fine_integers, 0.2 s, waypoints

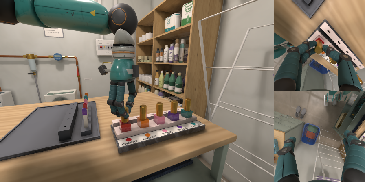R 329 -270 377, 0 0 -100, 0 100 0, 126, tips 0 -75 146, 12 74 147, -12 74 147. L 372 316 96, 1 1 -100, 95 31 1, 13, tips 0 16 145, 12 -15 147, -12 -14 147. Base. Head 45 14. Camera 174 66 237, 68 69 -25, 71 -70 0
32915,-26996,37687,21,-31407,8,12610,0,-7490,14558,1152,7370,14671,-1151,7369,14671,37175,31575,9640,18488,25382,117,1326,0,1588,14543,1151,-1527,14663,-1151,-1368,14689,0,0,0,7918,2497

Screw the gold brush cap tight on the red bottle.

32904,-26992,37701,21,-31405,8,12610,0,-7487,14560,1151,7360,14675,-1151,7360,14675,37177,31572,9640,24153,20039,108,0,0,488,14043,1151,-627,14263,-1152,-468,14289,-8,13,3,7896,2503
